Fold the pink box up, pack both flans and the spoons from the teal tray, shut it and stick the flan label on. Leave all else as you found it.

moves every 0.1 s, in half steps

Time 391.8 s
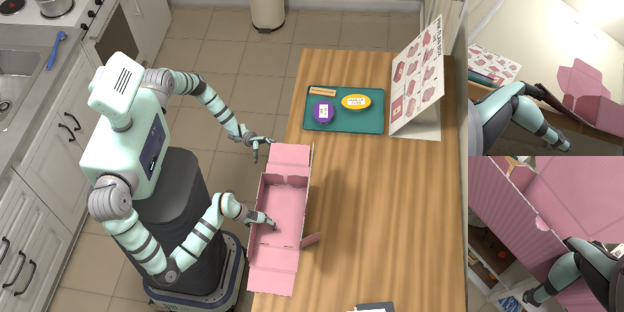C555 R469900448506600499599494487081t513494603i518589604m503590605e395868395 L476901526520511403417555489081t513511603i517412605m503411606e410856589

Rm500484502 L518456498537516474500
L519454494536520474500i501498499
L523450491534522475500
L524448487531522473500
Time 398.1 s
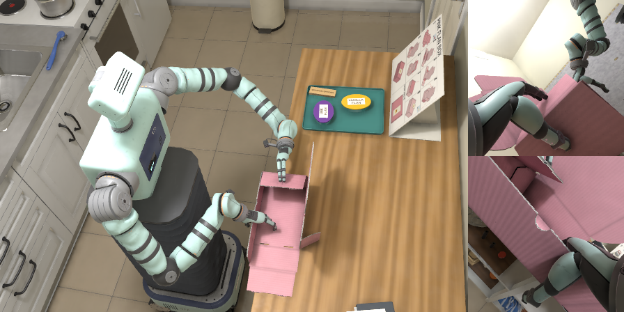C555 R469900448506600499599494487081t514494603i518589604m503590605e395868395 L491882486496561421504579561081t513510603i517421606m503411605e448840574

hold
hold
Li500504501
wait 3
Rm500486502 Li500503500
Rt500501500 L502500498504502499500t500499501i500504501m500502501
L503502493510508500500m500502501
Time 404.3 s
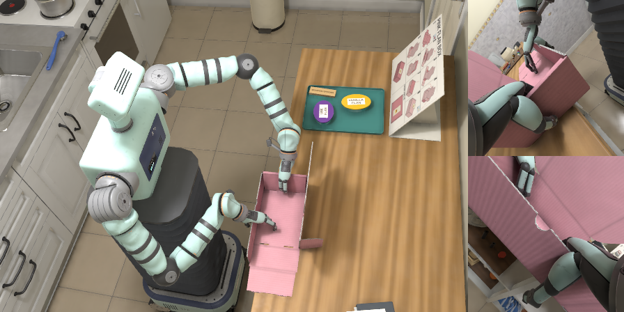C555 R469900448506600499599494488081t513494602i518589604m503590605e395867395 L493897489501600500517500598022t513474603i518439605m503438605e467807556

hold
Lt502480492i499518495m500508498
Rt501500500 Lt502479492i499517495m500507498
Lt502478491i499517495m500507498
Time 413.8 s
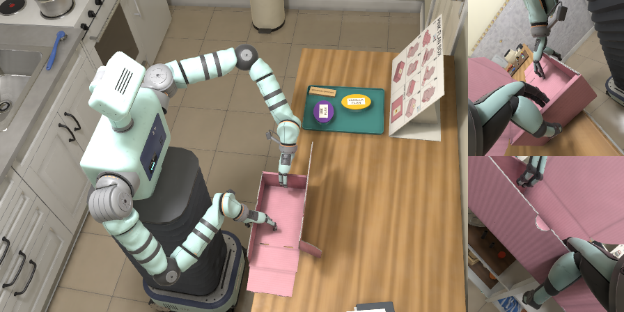C555 R470900447506600499599494487081t513493602i518589604m504589605e395867395 L494883489501600500517500599043t512488604i517433605m503432606e467799559

R489470498 L500422471t500508500i500493500m500494499
R489424496502498510500m499484502e512500510 L500458449500502502500t500503500i500497500m500499500
R489398476501490506500t500498502m500505500e518490490 L496486429t501507500i500494500m500494500
R488400453501482506500t500497502m500514499e513478465 L494510420t501502500i500498500m500498500
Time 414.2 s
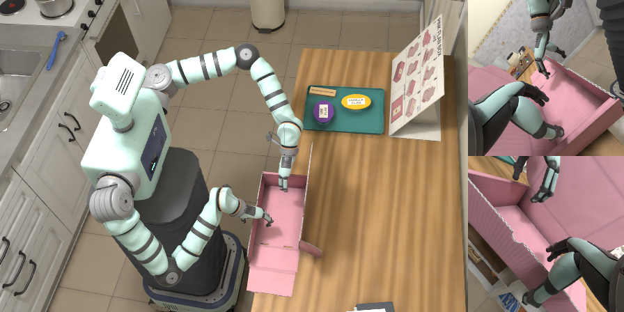C555 R468887445502600500600498491077t513493603i518589604m503575607e396867394 L494876479500600500518500598052t512493604i517428605m503428605e468792552

R492428430503474505500t500497501m500515498 L490546433t500508500i500492500m500492500
R494456413507468507500 L491578455t500511500i500489500m500489500
R510478400517466511500m500504499 L495582476t500515499i500488500m500485500
R528488390527464513500e475446419 L496572493i500492499
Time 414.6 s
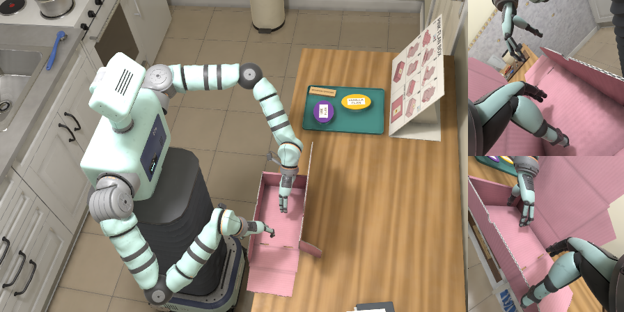C555 R469876424494599509598504517081t513490603i518589604m503589605e393857377 L493892468500600500518500598081t513507604i517415605m503414606e470803541

R546492386531464514500e493454444 L498556500i500495499
R562492393531464510500e523460471 L498540502
R574492411525462503500e553466497 L498526502
R582494430515460495500e578468521 L498514502
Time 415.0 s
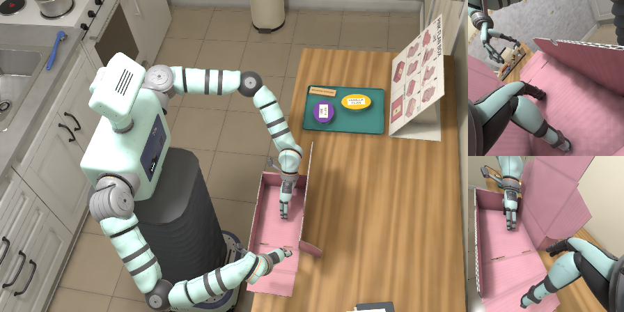C555 R483875403483595526589503546081t513490603i518589604m503589605e398848369 L493899468500600499518501598081t513511603i518411604m504410605e469811539

R591498446509462492500e599462537 L496512503
R595500464504464491500
R580502504500474490500
R565504546494484491500 L498510502
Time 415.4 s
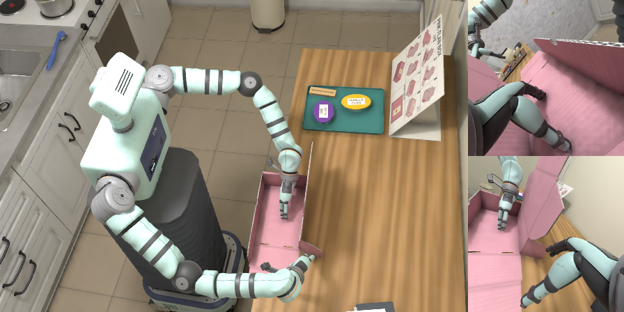C555 R500875398483595527577496564081t513490603i518589604m503589605e419839379 L493899467500600498518502598081t513511603i518411604m504410604e469812540

R553510579491490494500
R546516595489494494500 Lm499500502
R532522577491496496500
R516530548495498497500 Lt500499500
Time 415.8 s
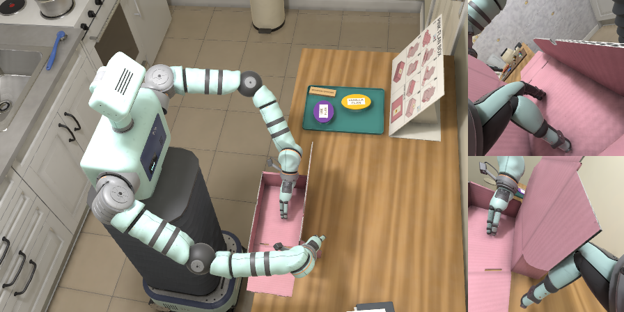C555 R510878414485597521573497569081t513490603i518589604m503589605e429836391 L493899468500600498518502598081t513511603i518411604m504410605e469812540

R503544522
R496550501
R490532471498502500500 Lm499501502
R487508448495506505500
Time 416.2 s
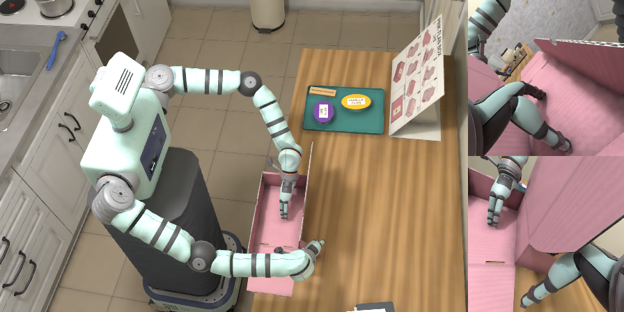C555 R509888413485597520573498568081t513490603i518589604m503589605e429838394 L493899468500600498518502598081t513510603i518411604m504410605e469812540

R480492455491518516500
R476486474487532527500
R473486487490540529500
R474486493495542527500 Lm498500501
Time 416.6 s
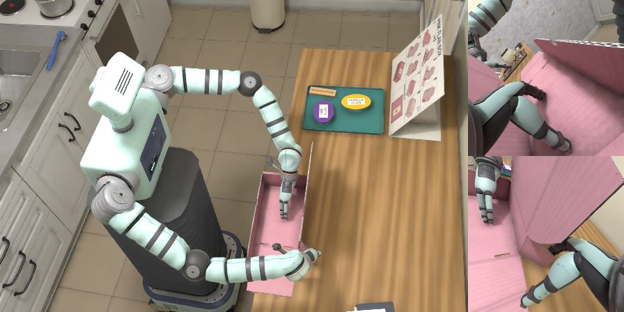C555 R504885407472594518586517547081t513490603i518589604m503589605e425839387 L493899468500600497518503598081t513510603i518411604m504410606e469812540

R473488495502542528500
R473490495506542527500 Lt500499500
R471494498509540523500 Lt500498500
R467496499516538519500
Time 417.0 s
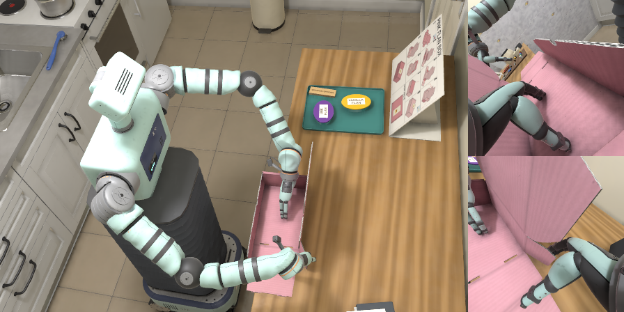C555 R497883407463587533593532520081t513490603i518589604m503589605e421840382 L493899468500600497518503598081t513509603i518411604m504410606e469812540

R463498498525538513500 Lt500497500
R459500500532538506500 Lt500496501m498501501
R453504508536536495500
R444506516538534486500
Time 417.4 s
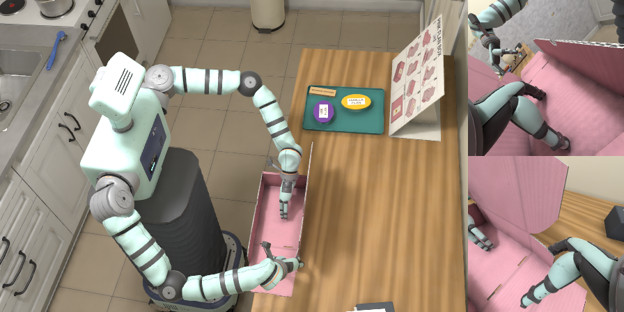C555 R488884410476575562595530501081t513490603i518589604m503589605e406849376 L493899468500600497518502598081t513508603i518411604m503410605e469812540

R441508533539530480500
R447510550536528474500 Lm499501500
R466512570528526470500
R487514586517522466500
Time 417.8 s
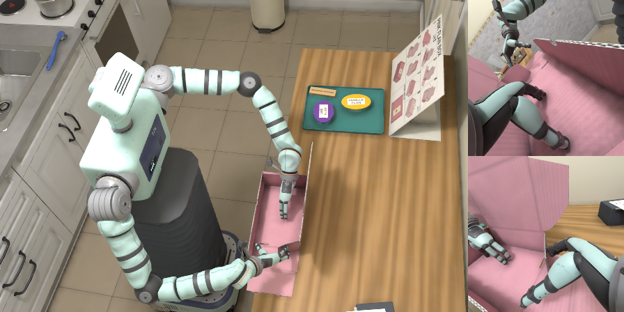C555 R480886422504561579598512486081t513490603i517589604m503590605e384864380 L493899467500600498518502598081t513508603i518411604m503411605e469812540

R514514589501522467500e467560597 Lt501498500
R535512583490522473500e494546601
R549508557490514484500
R550504533 Lm499501502
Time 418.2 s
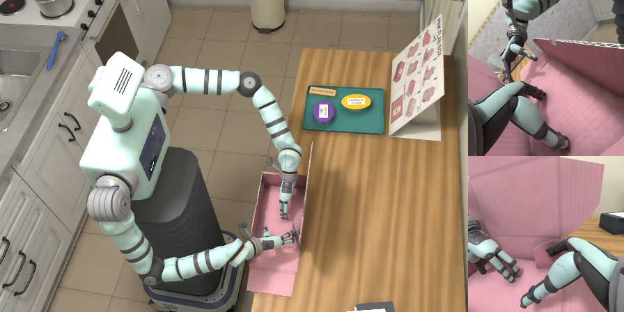C555 R488888437524561575596495473081t513490603i517589604m503590605e382873398 L493899468500600498518501598081t513507603i518411604m503410604e469812539

R531500514 Lt501498501m499501502
hold
R502498500
R497498495m501502499
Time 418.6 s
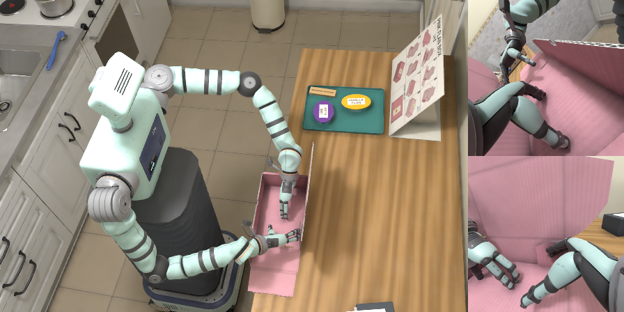C555 R490888437524562575596495473081t513490603i518589604m503588606e385872400 L493899468500600498518502598081t513507604i518411604m503410605e469812540

R471492467497504496500m501503499 Lt501498500
R444486436494506491500 Lt501499500
R442488416492508489500m500501500
R452492406492508491500
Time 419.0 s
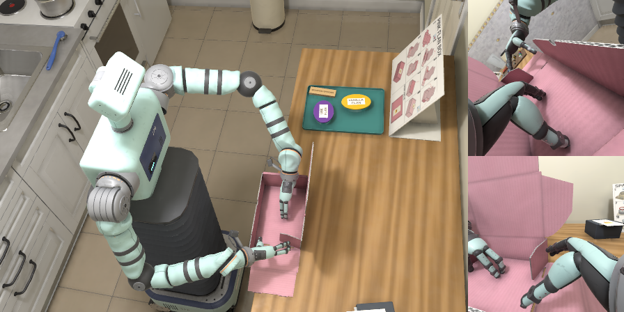C555 R480886423532564570594488469081t513490603i518589604m504590605e374872393 L493899468501600498518502598081t513507603i518411604m503410605e469812540

R461494402493508493500m500499500e448482454 Lt501499500m500502502
R462496406494506493500e450480457 Lm501502501
R445498430
R430498459498502498500
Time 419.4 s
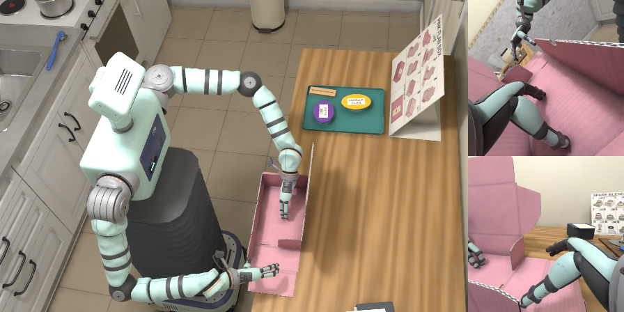C555 R472886406537564567592483466081t513490603i518589604m504590605e361868384 L493899468500600498518502598081t514507603i518411604m503410605e469812540

R451498482 Lt500499500
hold
hold
hold
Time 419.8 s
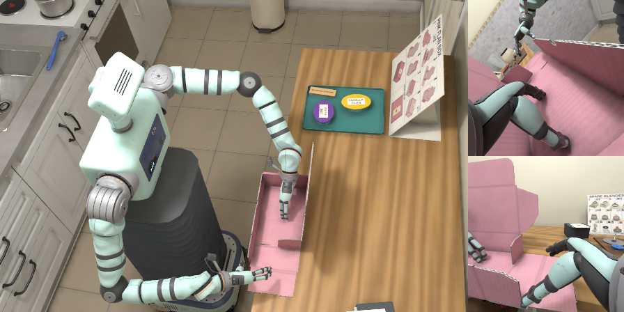C555 R466886403537565566592482465081t513490603i518589604m504590605e355866382 L493899468500600498518502598081t514507603i518411604m503410605e469812540

hold
hold
R498498500 Lm501502502
R498498502
Lt499499500
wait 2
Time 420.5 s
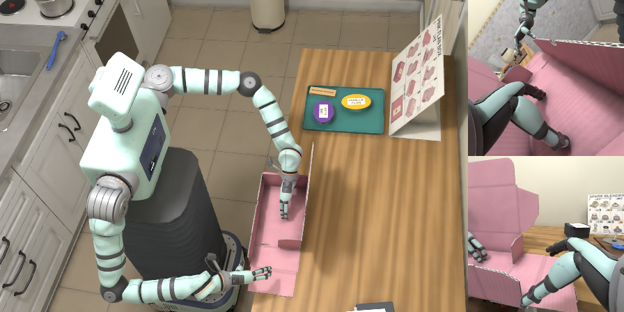C555 R465886404537565566592483465081t513490603i518589604m504590605e355866382 L493899468500600498518502598081t514507603i518411604m503410605e469812540

hold
hold
R492496532
R490496561 Lm500503501
R519496551
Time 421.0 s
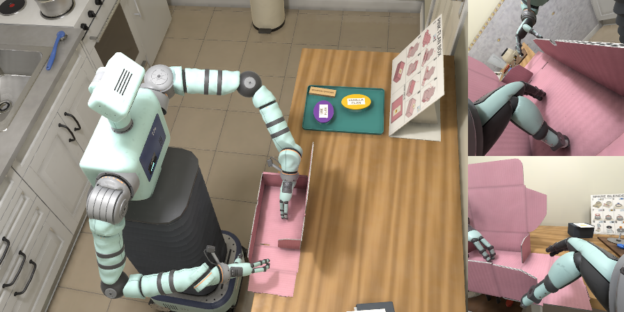C555 R465886412537565566592483465081t513490603i518589604m504590605e354869387 L493899468501600498518502598081t513507603i518411604m503410605e469813540

R553494528
R573496519
R579498525 Lm501503501
R566496543500500500500e567514539
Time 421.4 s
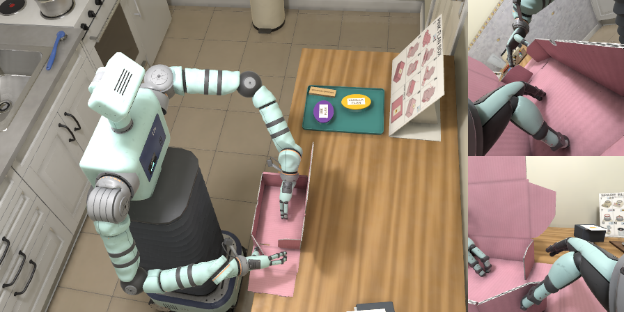C555 R480886417537565567592483466081t512488603i518589604m504590605e368871390 L493899467500600498518502598081t513507603i518411604m503411605e469812540

R544496566e549520557 Lm501502501
R512496579e517520564
R486498579e489520566
R470498561e474516552
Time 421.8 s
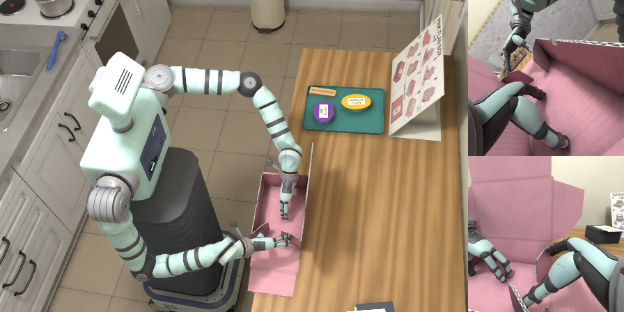C555 R482885433537565567592483466081t512490603i518589604m504590605e373876403 L493899467500600498518502598081t513507603i518411604m504410605e469812540

R463498540t502500500e468508525
R476498521e478502504 Lm501502502
hold
Rt502496499
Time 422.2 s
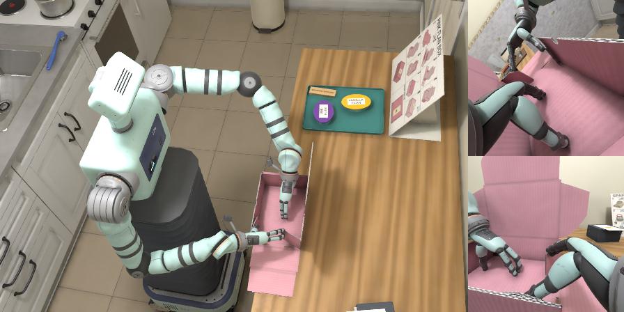C555 R478885437537565566592482465081t513493604i518589604m504590605e369877406 L493899468500600498518502598081t513506603i518411604m504410605e469812540

R498498492
R498496451503502495500t501495498
R499494406506502491500t500495498
R490496394508502488500 Lm500503501
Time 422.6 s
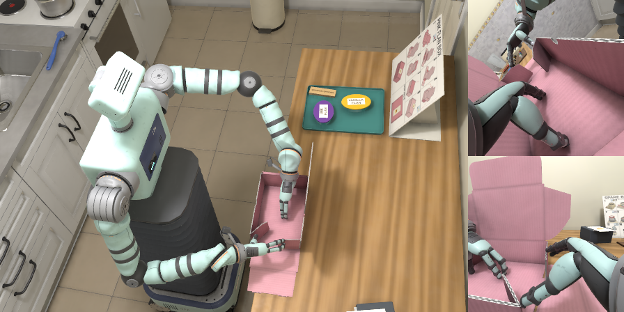C555 R478884424541561568591479464081t514489603i518589604m504589605e367874397 L493899468501600498518502598081t513506603i518411604m504410605e469812540

R478500404509504484500t499499500
R461508428510504481500t499501501e447464433
R446514448510504481500e441456435 Lt500499500
R434522457510506481500e428498517
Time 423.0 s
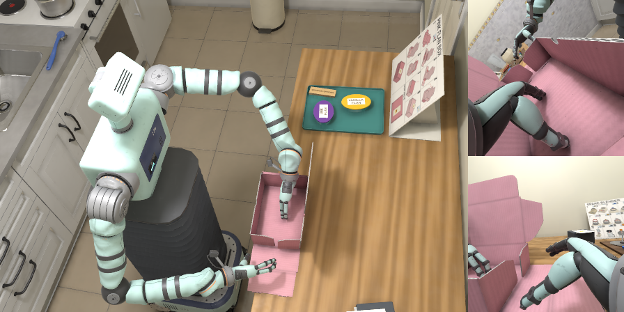C555 R470886410549551571587471461081t513488603i518589604m504589605e356866381 L493899467500600498518502598081t513507603i518411604m504410605e469812540

R410532461512506477500e412540616
R404530473511506473500
R440516488506504480500 Lm500502502
R483504497
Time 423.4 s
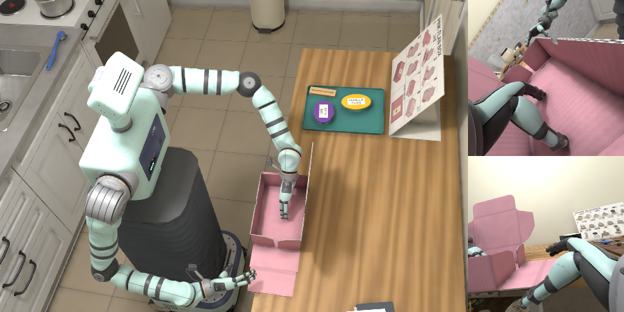C555 R453891404559538571580461455081t513489603i518589604m504589605e342872402 L493899468501600498518502598081t512506603i518411604m503410605e469812540

R500500500 Lt501500500
hold
Lt501500500
hold
Lm500503501
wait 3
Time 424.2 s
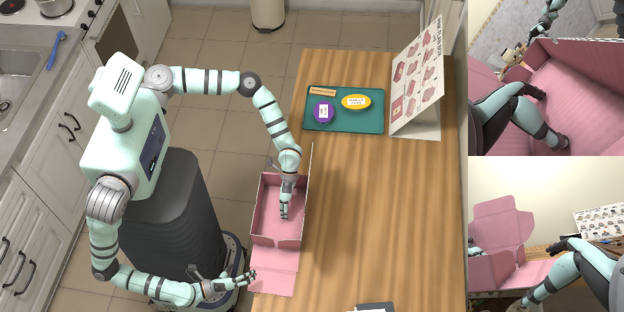C555 R454892404559538572580461455081t513489603i518589604m504589605e342872403 L493899467500600498518502598081t513506603i518411604m503410605e469812540

Lt501500500
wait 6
Lt502500501
hold
Lt502500500
hold
hold
Lm500502502
hold
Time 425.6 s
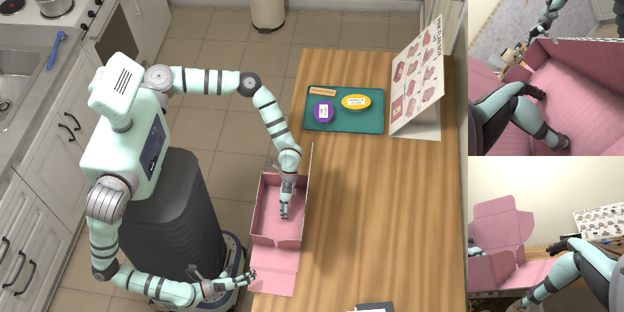C555 R454892404559538572580461455081t513489603i518589604m504589605e342872403 L493899467501600498518502598081t514507603i518411604m503410605e469812540

hold
hold
Lt500499500
hold
hold
L496512503506500501500t499500500
hold
Lm501503501
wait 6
Lt499499500
hold
hold
hold
Lm501504501
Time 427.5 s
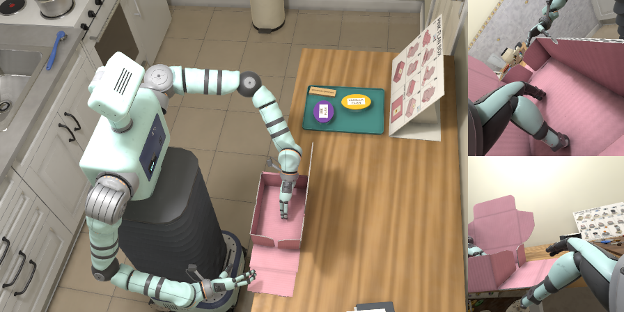C555 R454892404559538572580461455081t513489603i518589604m504589605e342872403 L493899468500600498517502598081t514506603i518411604m503410605e469812540

hold
Lt498499500
Lm501504502
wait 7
Lm501505502
hold
hold
hold
hold
Lm501505503
hold
Lt499500500
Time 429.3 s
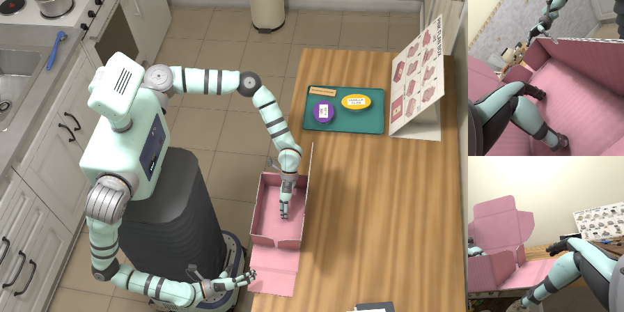C555 R454892404559538572580461455081t513489603i518589604m504589605e342872403 L493899468501600498517502598081t512506603i518411604m504410606e469812540

L496512503t500503501
Lt501505501
Lm501505501
hold
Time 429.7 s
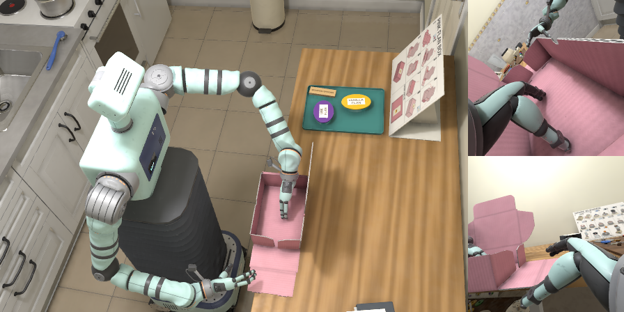C555 R454892404559538572580461455081t513489603i518589604m504589605e342872403 L493899467500600497517502598081t512510603i518411604m504411606e469812540

R498500500502500500500
R477516499516498490500
R453534498531496481500 Lt500501500
R449544498536496476500 Lm500504502
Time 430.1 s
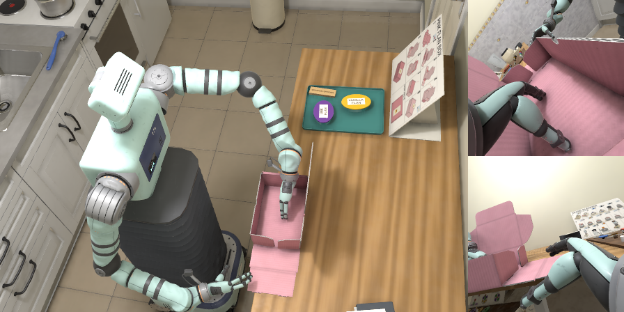C555 R448895403560525576578461451081t513489603i518589604m504589605e342873409 L493899467500600498518502598081t513511603i518411604m504411605e469812540

R457550499536496476500
R469556500534494479500
R480562500533494481500e573516505 Lm501504501
R498556498522496487500e582514503 Lt501501500
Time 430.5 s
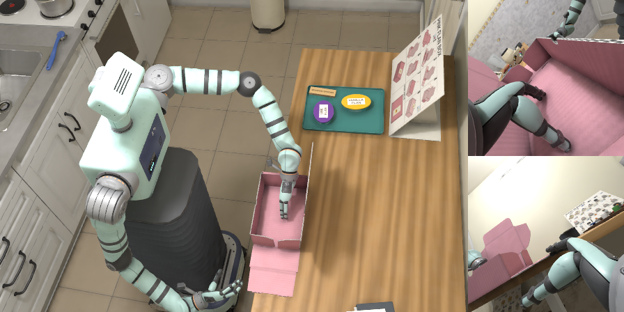C555 R441905403559497581574462444081t513489603i518589604m504589605e353877413 L493899468501600498518502598081t512511603i518411604m503410605e469812540

R516544499e574508495
R528524496502498500500e560504492 Lt501500500
R534506495e546502497
R538496494
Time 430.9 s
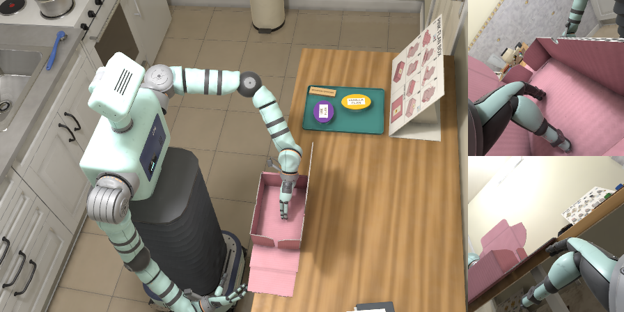C555 R446913402558488581573462443081t513489603i518589604m504589605e367878412 L493899467500600498518502598081t513511603i518411604m504411605e469812540

R540492494
R527474492490498500500 Lm500504502
R512454491479498498500
R506448489469496496500e463498489
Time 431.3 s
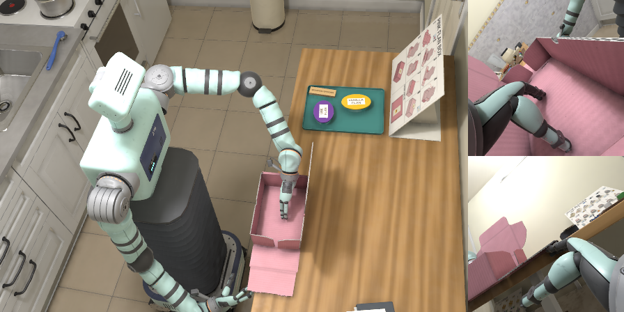C555 R452908401557494582573458447081t513489603i518589604m504588605e367878412 L493899467500600498518502598081t513511603i518411604m504410605e469812540

R509450484460492494500e474496475
R515454485456488493500e491494467
R518458488455486491500
R519456494457482489500i500501499 Lm501504502
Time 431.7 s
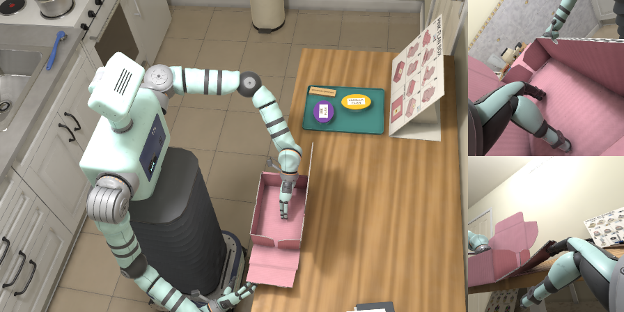C555 R454900398551516585574442466081t513489603i517588605m504589605e364876405 L493899467500600498518502598081t513511603i518411604m503410605e469812540

R520454498459480488500i501502499 Lt500499500
R523450501460480486500
R526446505462478485500
R530440514460476486500i501505498 Lt500499500
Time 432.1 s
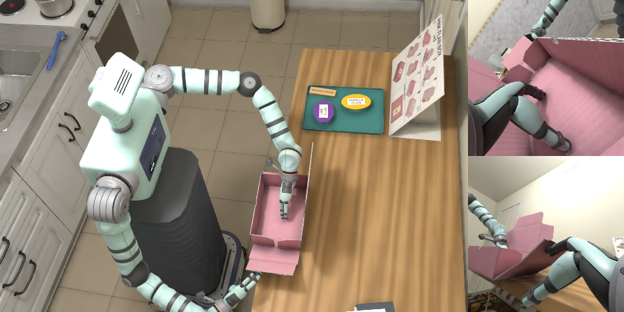C555 R459891397541538583571429498081t513489603i518585605m504589605e368874396 L493899467500600498518502598081t513511603i518411604m504410605e469812540

R534438524460474486500i501506498 Lt500498500
R538444537467476480500i501507497
R543456548474478475500i501507497 Lt500498500
R545470560481478469500 Lt500498501
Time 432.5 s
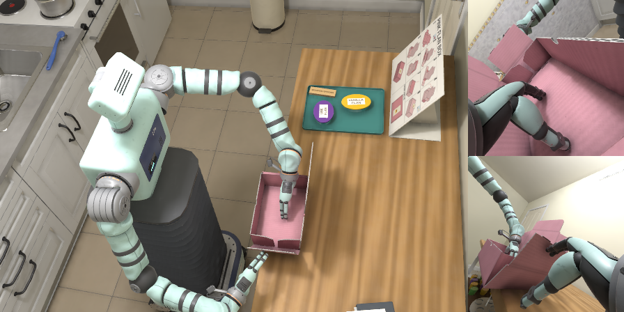C555 R468878405533556576555423533081t513489603i518589604m504589605e377871391 L493899467500600498518502598081t513509603i518411604m504410605e469812540

R547480570487478466500 Lt500498501
R546494574494478469500i500504498 Lt501497501
R544504573501478473500 Lt501497501
R534514564502480479500 Lt501497500m500504502
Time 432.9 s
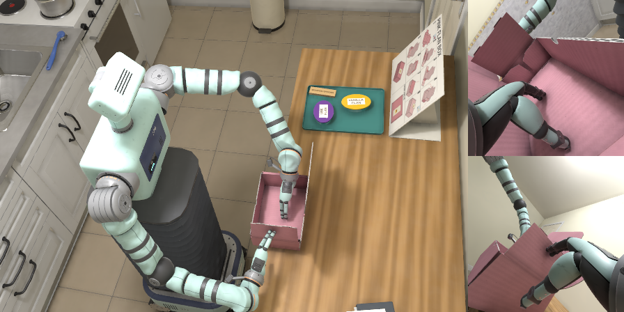C555 R478877421532552579529415544081t513489603i518590604m504589605e392870397 L493899468500600498518502598081t513508604i518411604m504410605e469812540

R526522556497484484500t500501500i499503499 Lm500504502
R518522545485486495500m500499500
R513516532473484506500i499500500 Lt500497501
R508508517479488506500i500498501m499499501 Lt500498500
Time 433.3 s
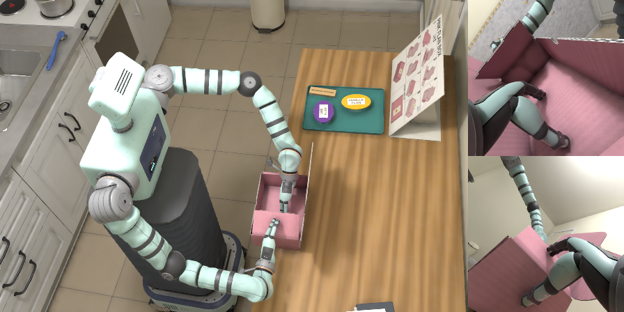C555 R482881430527556579518417553081t513490603i518592603m504589605e401867400 L493899467500600498518502598081t513507603i518411604m504410605e469812540

Ri500497501
hold
Lt500499500
Lm500504502
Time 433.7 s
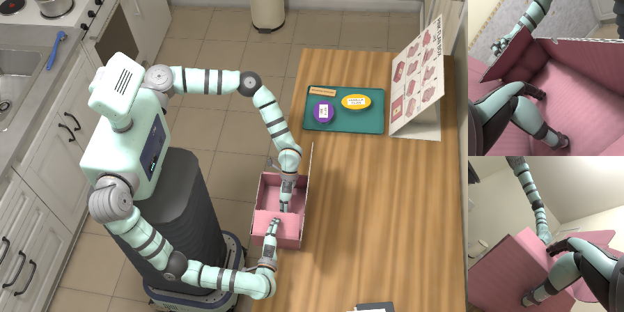C555 R482882431523561576518421558081t513490603i517589604m503589605e402866399 L493899468501600498518502598081t513506603i518411604m503410605e469812540

R500500502
Ri501499500
Rm500499500
hold
R500498500498500500500 Lm500504501
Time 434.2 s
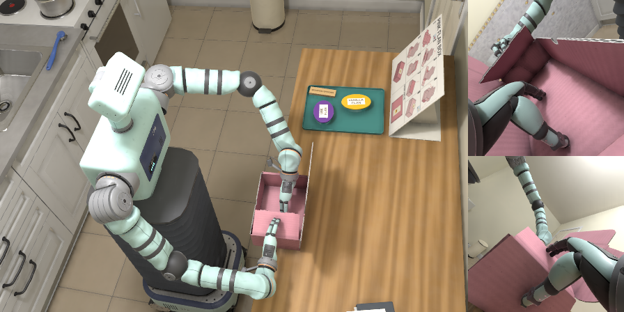C555 R482882431523561576518421558081t513490603i518589604m503589605e401866399 L493899468500600498518502598081t513506603i518411604m503410606e469812540

hold
Ri500499500
hold
Ri499498500
Ri499497501m500498500
Ri499494502
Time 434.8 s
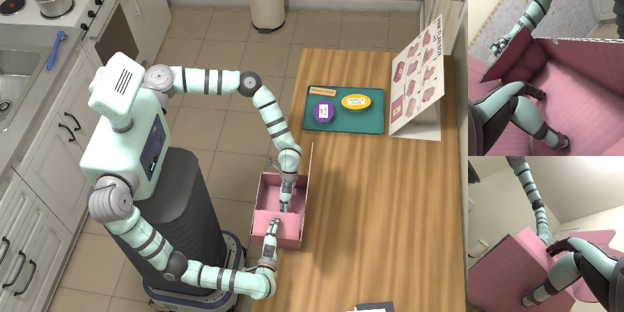C555 R482882431523561576518421559081t513490603i518588604m503589605e401866399 L493899467500600498518502598081t513506603i518411604m503410605e469812540

Ri500492503
hold
Ri500492502
Rm500501500
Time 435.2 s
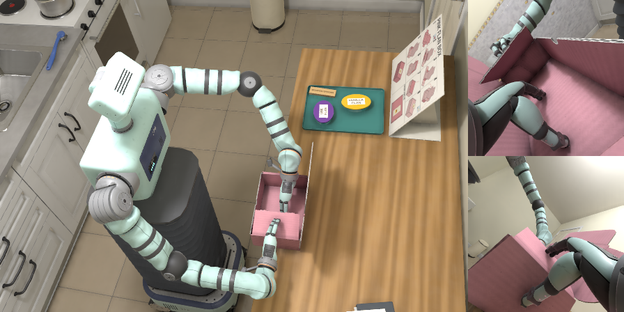C555 R482882431523561576518421559081t513490603i518585605m503588605e401866399 L493899468500600498518502598081t513506603i518411604m503410605e469812540

Ri500493501
Ri500494501
Ri500494501
hold
Ri499494501
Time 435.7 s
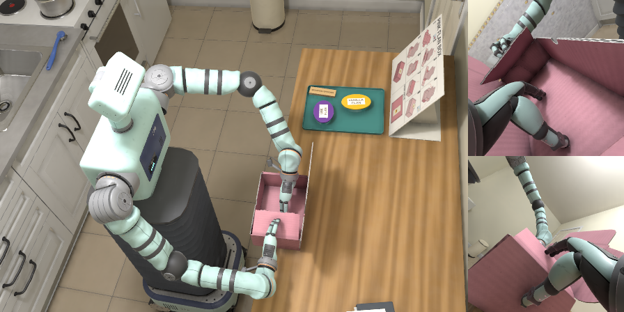C555 R482882431523561576518421559081t513490603i518582606m503589605e401866399 L493899468500600498518502598081t513506603i518411604m503410605e469812540

Ri499493501
hold
Ri500493501
Ri500493501 Lm501504502
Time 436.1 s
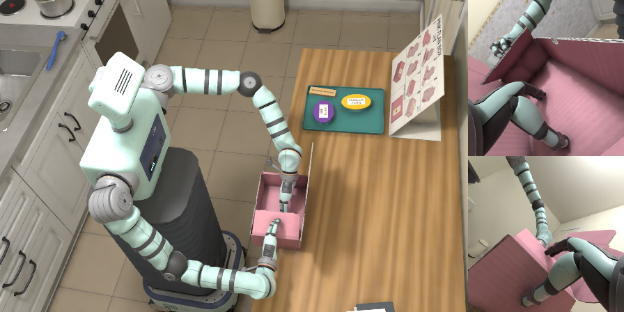C555 R482882431523561576518421559081t513490603i517581606m503589605e401866399 L493899468500600498518502598081t513506603i518411604m503410605e469812540

Ri500492501
hold
Ri500492501
hold
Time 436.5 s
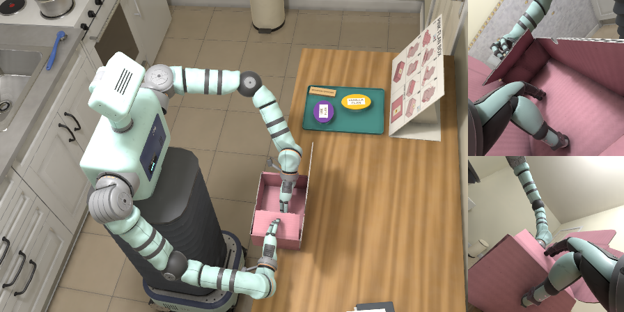C555 R482882431523561575518421559081t513490603i517578606m503589605e401866399 L493899468500600498518502598081t513506603i518411604m504410605e469812540

Ri500493501
hold
hold
Ri500495501
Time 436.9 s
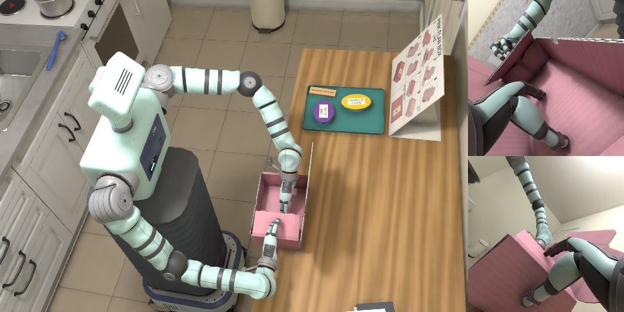C555 R482882431523561575518421559080t513490603i517577607m503589605e401866399 L493899468500600498518502598081t513506603i518411604m504410605e469812540

Ri500496501 Lm500505502
Ri500497500
Ri501498500
Ri501499500
hold
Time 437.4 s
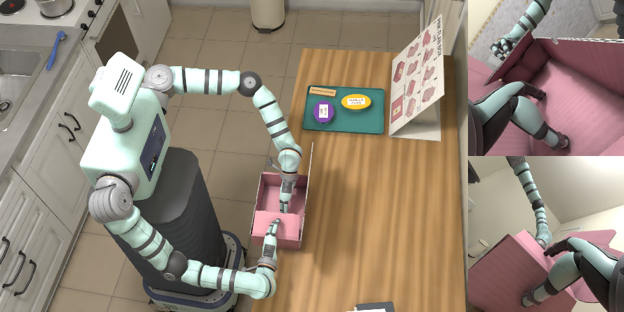C555 R482882431523562575518421559081t513490603i518578607m503589605e401866399 L493899468500600498518502598081t513506603i518411604m503410605e469812540

hold
Ri500499500
hold
hold
